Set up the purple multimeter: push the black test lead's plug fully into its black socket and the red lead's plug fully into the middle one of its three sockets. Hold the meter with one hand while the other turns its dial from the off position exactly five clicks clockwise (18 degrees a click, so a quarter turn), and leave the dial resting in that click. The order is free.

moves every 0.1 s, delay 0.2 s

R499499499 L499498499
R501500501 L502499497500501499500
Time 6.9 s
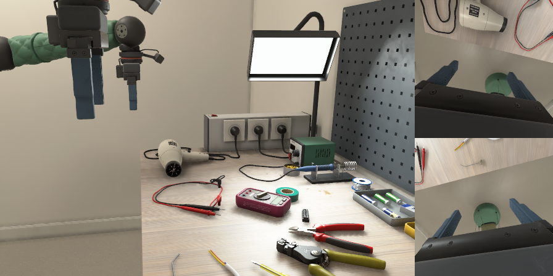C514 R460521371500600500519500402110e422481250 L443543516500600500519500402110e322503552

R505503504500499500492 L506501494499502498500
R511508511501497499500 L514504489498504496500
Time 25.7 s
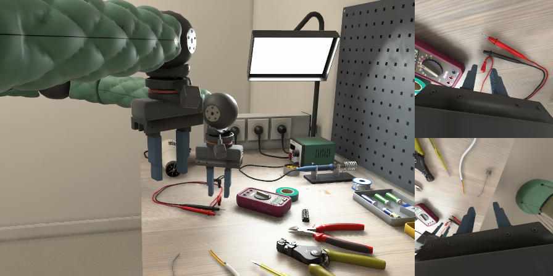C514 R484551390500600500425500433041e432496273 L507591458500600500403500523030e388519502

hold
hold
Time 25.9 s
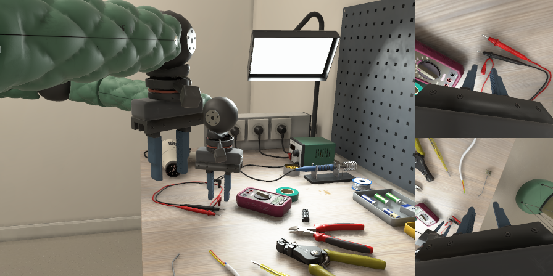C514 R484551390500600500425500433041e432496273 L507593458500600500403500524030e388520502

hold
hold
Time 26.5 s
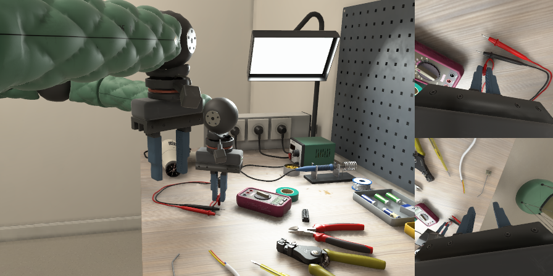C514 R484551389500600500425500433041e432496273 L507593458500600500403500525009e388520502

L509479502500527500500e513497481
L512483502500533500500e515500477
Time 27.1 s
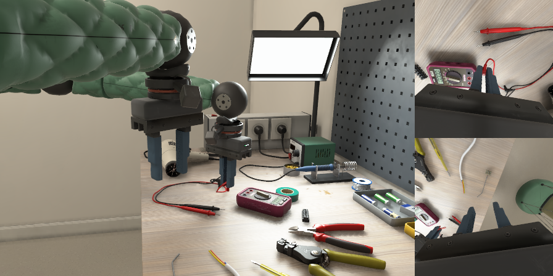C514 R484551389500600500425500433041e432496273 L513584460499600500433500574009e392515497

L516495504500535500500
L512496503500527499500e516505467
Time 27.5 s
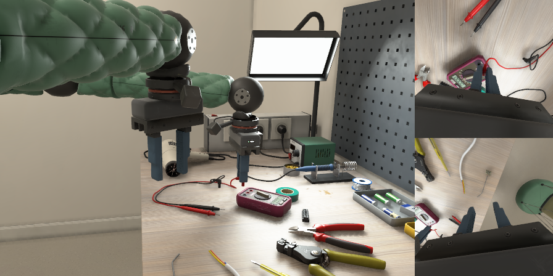C514 R484551389500600500425500433041e432497273 L523581462499600500485500599009e397515487

hold
hold
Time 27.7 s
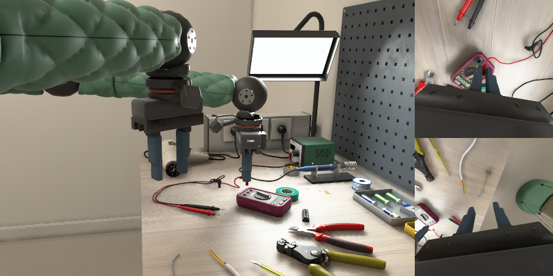C514 R484551389500600500425500433041e432496273 L525581463500600500499500600009e399514485

hold
L499500500
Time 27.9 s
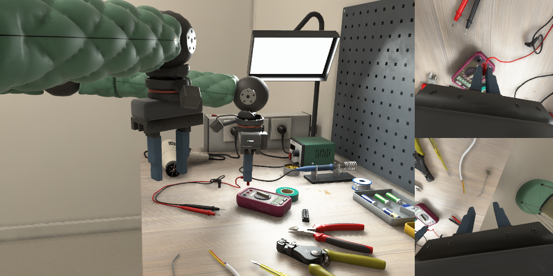C514 R484551389500600500425500433041e432496273 L525581463500600500503500600009e399514484

L499502500
L498504500
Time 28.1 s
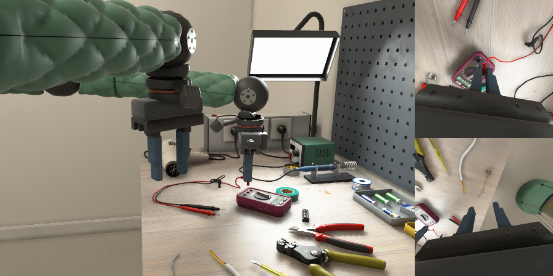C514 R484551389500600500425500433041e432496273 L525581463500600500503500600009e399514484

L498506500
L498507500
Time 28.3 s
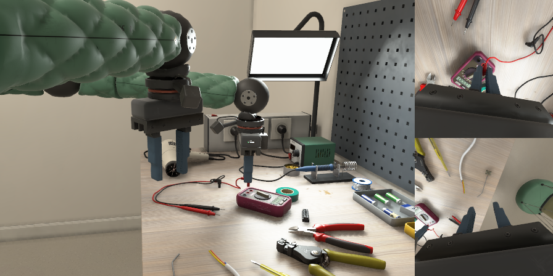C514 R484551389500600500425500433041e432496273 L525582463500600500503500600009e399515483

L499507499
L499505499
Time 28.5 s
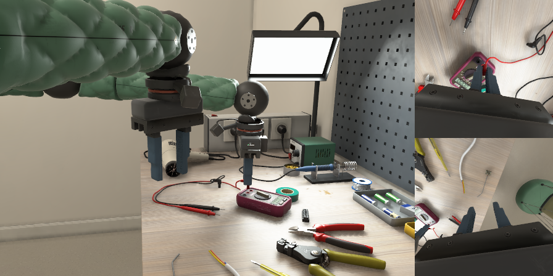C514 R484551389500600500425500433041e432497273 L525584463499600500503500600009e399516483

L498504499
L498502500
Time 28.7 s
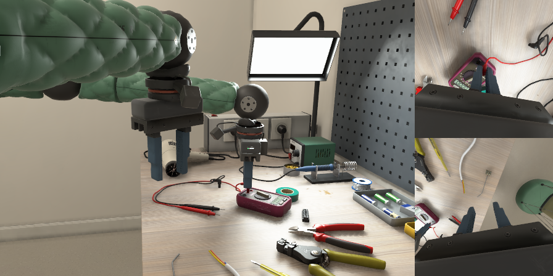C514 R484551389500600500425500433041e432497273 L525586463499600500503500600009e399517483

L498501500
hold
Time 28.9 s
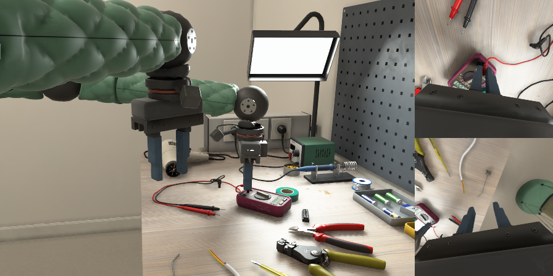C514 R484551389500600500425500433041e432496273 L525587463500600500503500600009e399517483

hold
L498502500
L498503500
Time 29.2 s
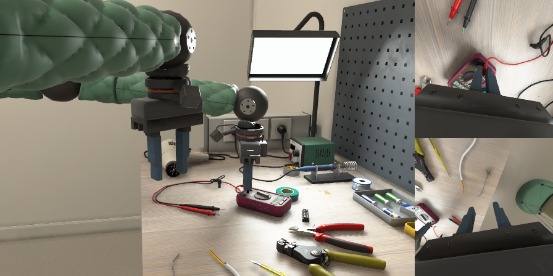C514 R484551389500600500425500433041e432497273 L525587463500600500503500600009e399518483

L499505500
L499507500
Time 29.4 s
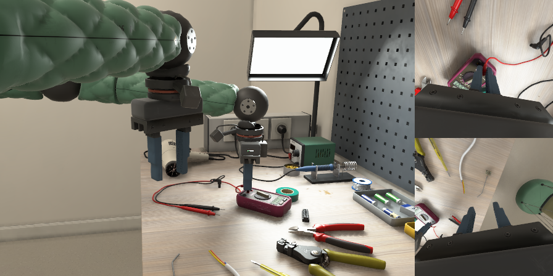C514 R484551389500600500425500433041e432497273 L525587463500600500503500600009e399518483

L498509500
L498511500
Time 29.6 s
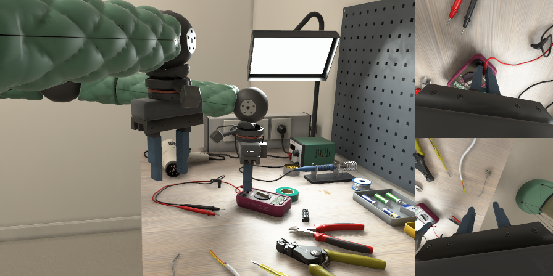C514 R484551389500600500425500433041e432497273 L525588463499600500503500600009e400518482

L498511501
L499509501
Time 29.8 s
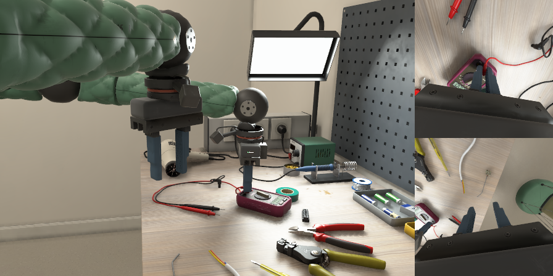C514 R484551389500600500425500433041e432497273 L525588463500600500503500600009e400519482

hold
hold
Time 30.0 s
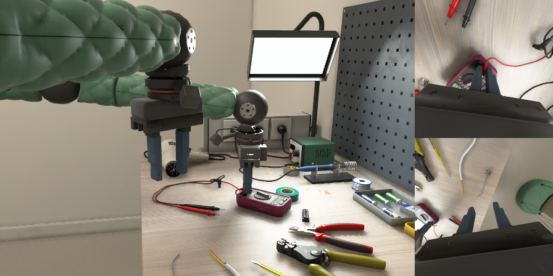C514 R484551389500600500425500433041e433497273 L525589463500600500503500600009e400519482

hold
L498504501
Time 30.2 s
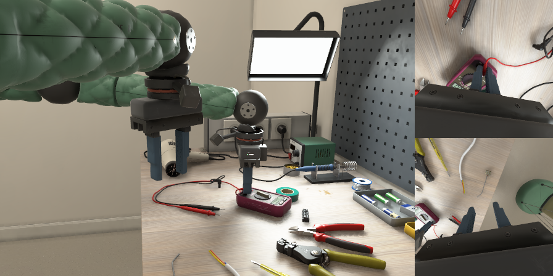C514 R484551389500600500425500433041e433497273 L525589463500600500503500600009e400519481

L498501501501500500510
L498500501501500500508
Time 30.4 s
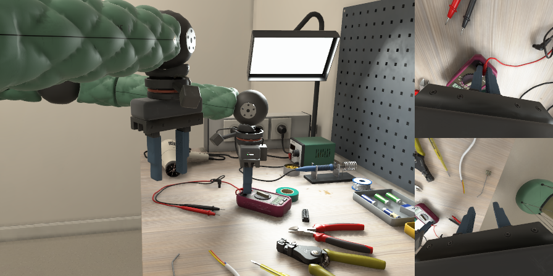C514 R484551389500600500425500433041e433497273 L525589463500600500503500600009e400519481

hold
L498499500
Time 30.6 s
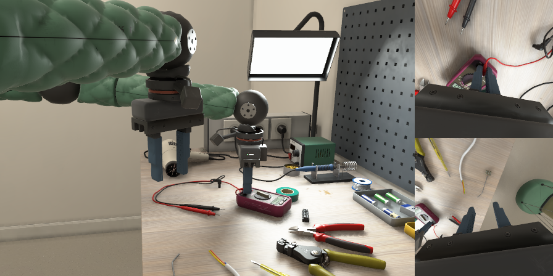C514 R484552389500600500425500433041e433497273 L525589463499600500503500600009e400519482

hold
L498495499
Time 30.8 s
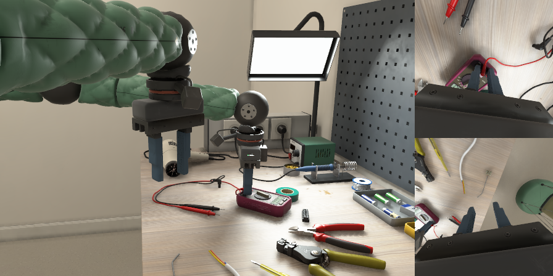C514 R484552389500600500425500433041e433497273 L525590463499600500503500600017e400519482

L498492500
L496488502500500499503
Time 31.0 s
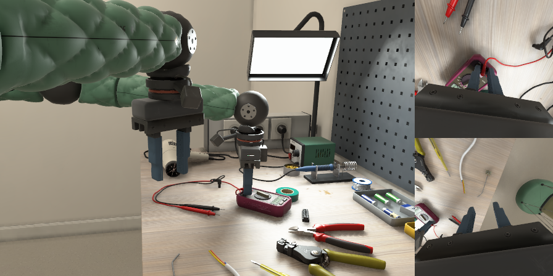C514 R484551390500600500425500433041e432497273 L525590463499600500503500600017e400519482

L494485506500500499505
L490485512e502497499
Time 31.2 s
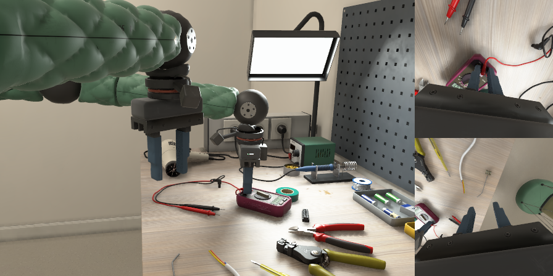C514 R484551389500600500425500433041e432496273 L525589463500600501503499600017e399519483

L487488517499500500503e498499504
L483492523e494501511
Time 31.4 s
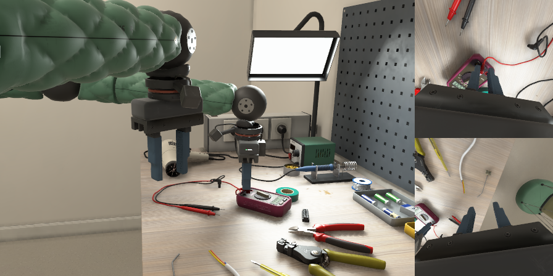C514 R484551389500600500425500433041e432496273 L524586464500600501503499600022e398517486

L479498527500500500503
L478501530
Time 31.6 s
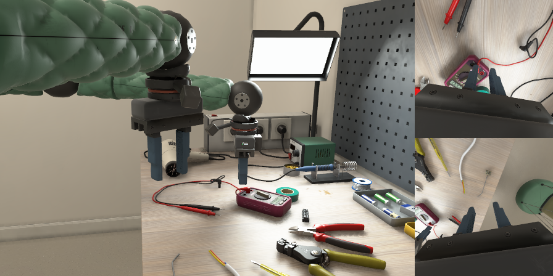C514 R484551389500600500425500433041e432496273 L522583468500600500503500600025e396515490

L478503529
L479504528
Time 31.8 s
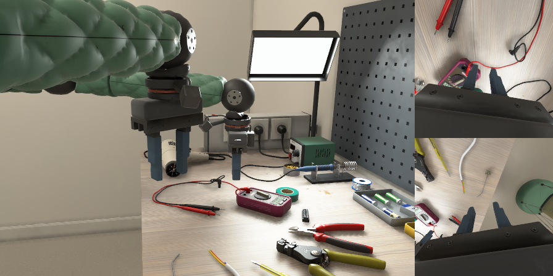C514 R484551389500600500425500433041e432496273 L517583474501600500503500600028e392515497

L483502523
L488500515
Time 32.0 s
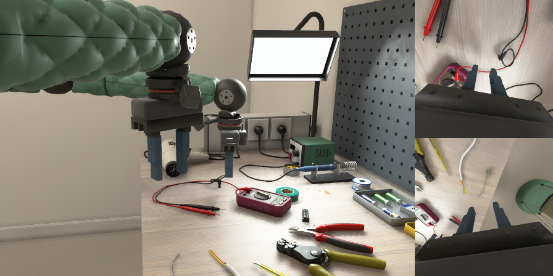C514 R484551389500600500425500433041e432496273 L513584480501600500503500600028e387515504

L492499508500500500503
L495499503
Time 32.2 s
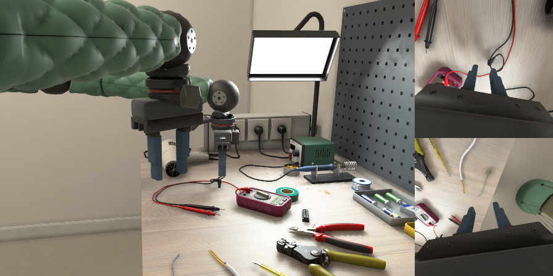C514 R484551390500600500425500433041e432496273 L509585486501600500503500600028e383516509

hold
hold
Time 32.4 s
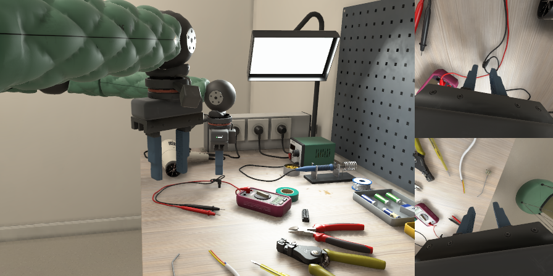C514 R484551390500600500425500433041e432496273 L508585488501600500503500600028e382516511

hold
L499498499
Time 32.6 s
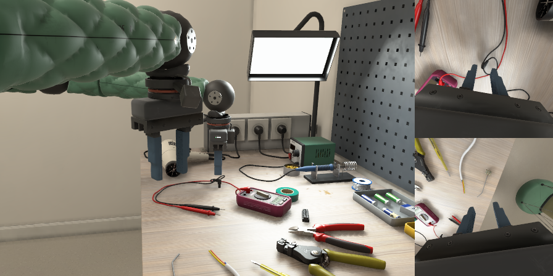C514 R484551390500600500425500433041e432496273 L507586489501600500503500600031e381517511

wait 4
L500498498
L500497497
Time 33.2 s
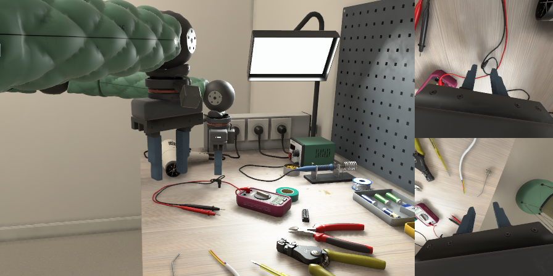C514 R484551390500600500425500433041e432496273 L507586489500600500503500600031e381517511

hold
hold
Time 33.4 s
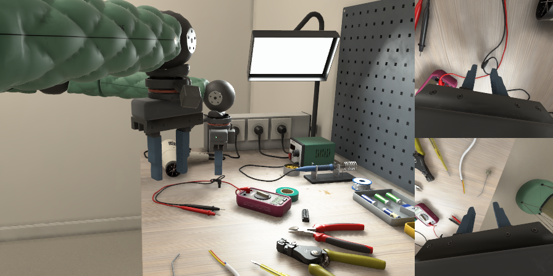C514 R484551390500600500425500433041e432496273 L507586488500600500503500600031e381517511

hold
L499501499500501500500e510504487
L499504499500502500500e510505487
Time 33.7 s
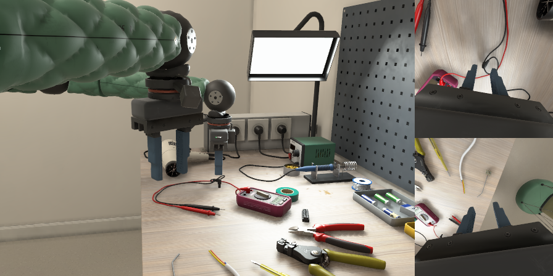C514 R484551390500600500425500433041e432496273 L507585488500600500503500600031e382516511

L499508499500502500500
L498511499500502500500
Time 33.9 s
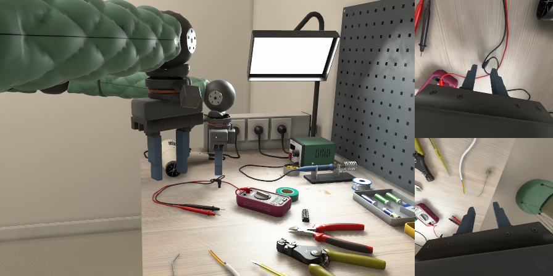C514 R484551390500600500425500433041e432496273 L507586488500600500504500600031e382516511

L499511499501502500500
L499510499501502500500
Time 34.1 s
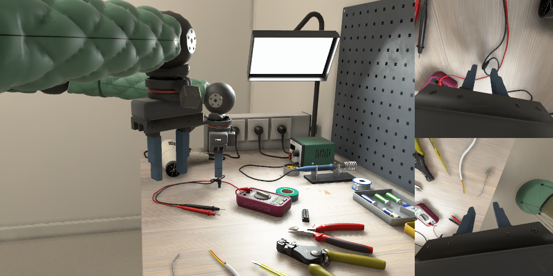C514 R484552390500600500425500433041e432497273 L507588488500600500505500600031e382517510

L499507499500501500500
L499502500500500500469
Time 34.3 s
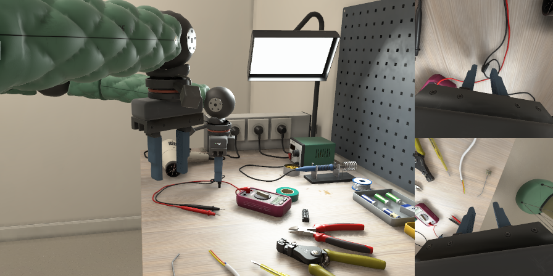C514 R484551390500600500425500433041e432497273 L507591488500600500507500600031e382518510

hold
L498498499
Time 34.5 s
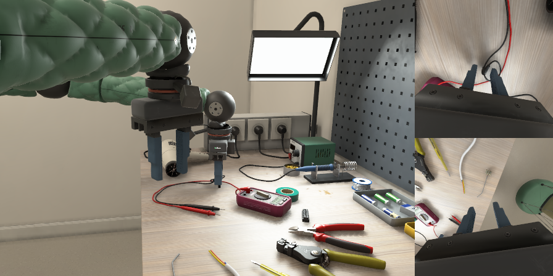C514 R484551390500600500425500433041e432497273 L507593488500600500508500600031e382519510

hold
L499498499
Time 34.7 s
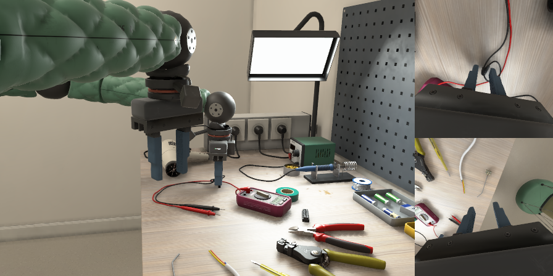C514 R484551390500600500425500433041e432497273 L507593488500600500508500600014e382520510

L499495499500499500500
L499491499500498500500
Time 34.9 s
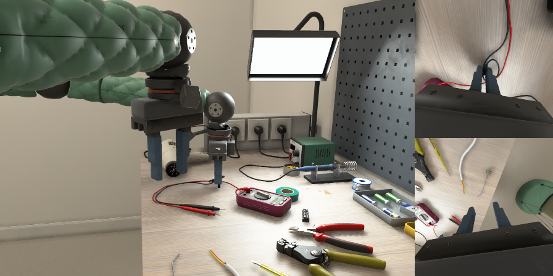C514 R484551390500600500425500433041e432497273 L507593488500600500508500600009e382520510

L499485498500496500500
L500480495500494500500
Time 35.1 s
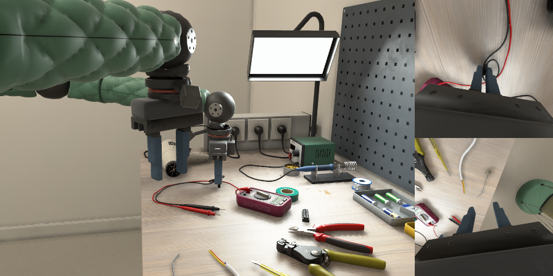C514 R484551390500600500425500433041e432497273 L507593488500600500507500600009e382519510

L501478490500487500500e513494485
L503480484500480500500
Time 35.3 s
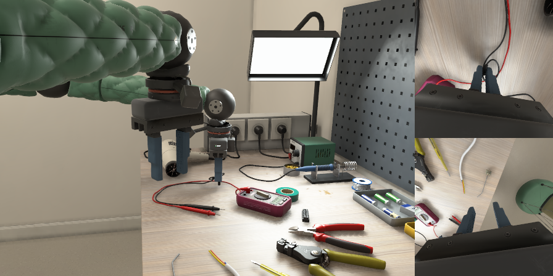C514 R484551390500600500425500433041e432497273 L507590488500600500504500600009e382518510

L506482477500472500500
L507486471500466500500
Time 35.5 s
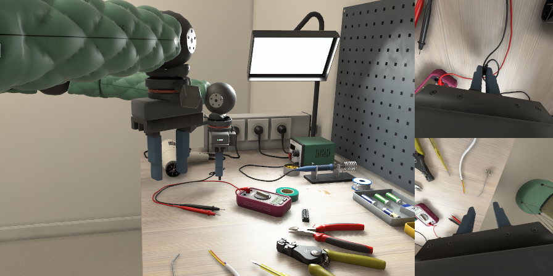C514 R484551390500600500425500433041e432496273 L508586487500600500495500600009e382516510

L509490469500463500500e521501471
L512491469500461500500e524501466
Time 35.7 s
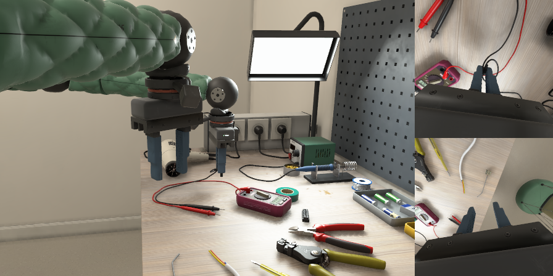C514 R484551390500600500425500433041e432496273 L509582482500600500475500597009e384515508

L514493471501462500500e523503463
L516496473501462499500e526505460
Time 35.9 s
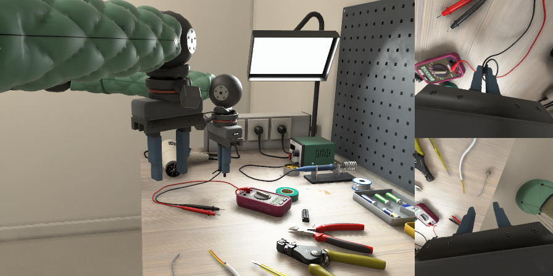C514 R484552390500600500425500433041e432497273 L511581475500600500449500586009e387514504

L517498474500463499500e525506458
L516499478500466500500
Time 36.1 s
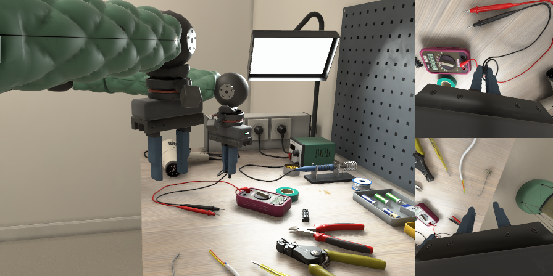C514 R484551390500600500425500433041e432496273 L515579469500600500426500568009e391513499

L513501483500473500500
L508503488500481499500
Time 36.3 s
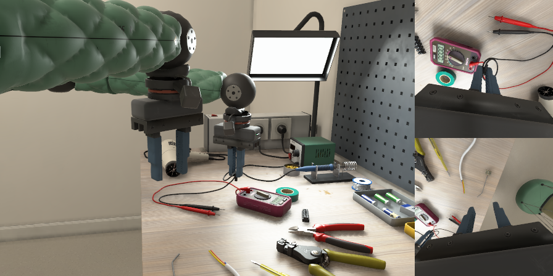C514 R484552389500600500425500433041e432497273 L519579464500600500410500544009e394513493

L503502494500490499500
L500501498
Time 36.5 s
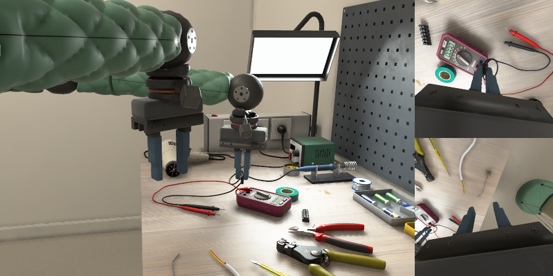C514 R484551389500600500425500433041e432496273 L522580460500600500403500524009e397514487

L499500500500499500500
hold
